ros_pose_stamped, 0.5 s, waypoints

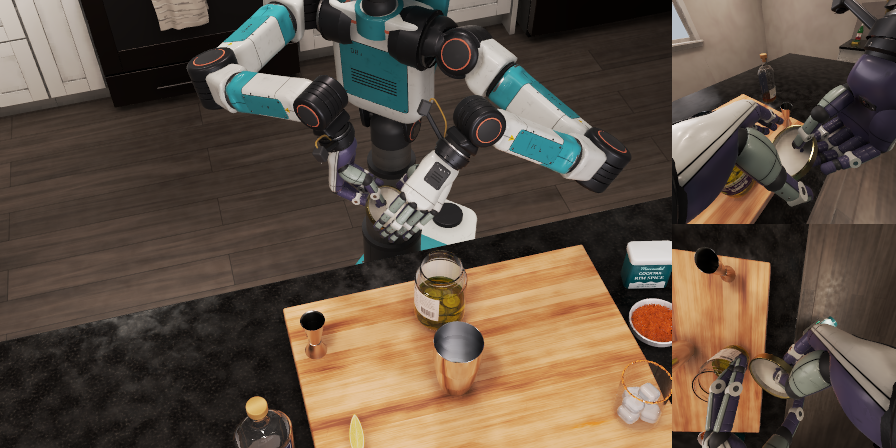R 446 224 232, -15 83 -54, 9 -53 -84, 0, tips 16 43 121, 20 56 121, 5 53 122, -12 51 119, -28 52 106. L 443 251 230, 9 -57 -82, -99 -17 1, 93, tips 16 10 122, 22 -104 119, 4 -105 123, -13 -105 120, -28 -100 99. Camera 1380 783 1380, -55 -39 -74, -52 85 -5
right_pose: {position: {x: 0.4460, y: 0.2245, z: 0.2318}, orientation: {x: -0.875, y: -0.075, z: 0.044, w: 0.477}}
right_gripper: {position: 0.0000}
right_thumb: {thumb_x: 0.0165, thumb_y: 0.0430, thumb_z: 0.1212}
right_index: {index_x: 0.0199, index_y: 0.0556, index_z: 0.1211}
right_middle: {middle_x: 0.0055, middle_y: 0.0535, middle_z: 0.1222}
right_ring: {ring_x: -0.0120, ring_y: 0.0508, ring_z: 0.1187}
right_little: {little_x: -0.0279, little_y: 0.0520, little_z: 0.1065}
left_pose: {position: {x: 0.4428, y: 0.2507, z: 0.2302}, orientation: {x: 0.731, y: -0.613, z: 0.229, w: 0.195}}
left_gripper: {position: 0.0931}
left_thumb: {thumb_x: 0.0155, thumb_y: 0.0104, thumb_z: 0.1222}
left_index: {index_x: 0.0215, index_y: -0.1035, index_z: 0.1190}
left_middle: {middle_x: 0.0038, middle_y: -0.1047, middle_z: 0.1228}
left_ring: {ring_x: -0.0128, ring_y: -0.1054, ring_z: 0.1197}
left_little: {little_x: -0.0279, little_y: -0.1004, little_z: 0.0990}

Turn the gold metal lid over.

right_pose: {position: {x: 0.4459, y: 0.2240, z: 0.2319}, orientation: {x: -0.875, y: -0.075, z: 0.044, w: 0.477}}
right_gripper: {position: 0.0003}
right_thumb: {thumb_x: 0.0205, thumb_y: 0.0758, thumb_z: 0.0994}
right_index: {index_x: 0.0199, index_y: 0.0336, index_z: 0.1111}
right_middle: {middle_x: 0.0048, middle_y: 0.0436, middle_z: 0.1174}
right_ring: {ring_x: -0.0116, ring_y: 0.0481, ring_z: 0.1176}
right_little: {little_x: -0.0278, little_y: 0.0520, little_z: 0.1065}
left_pose: {position: {x: 0.4419, y: 0.2543, z: 0.2344}, orientation: {x: 0.731, y: -0.613, z: 0.229, w: 0.195}}
left_thumb: {thumb_x: 0.0156, thumb_y: 0.0105, thumb_z: 0.1221}
left_index: {index_x: 0.0214, index_y: -0.1039, index_z: 0.1191}
left_middle: {middle_x: 0.0038, middle_y: -0.1052, middle_z: 0.1227}
left_ring: {ring_x: -0.0127, ring_y: -0.1058, ring_z: 0.1196}
left_little: {little_x: -0.0279, little_y: -0.1017, little_z: 0.0980}
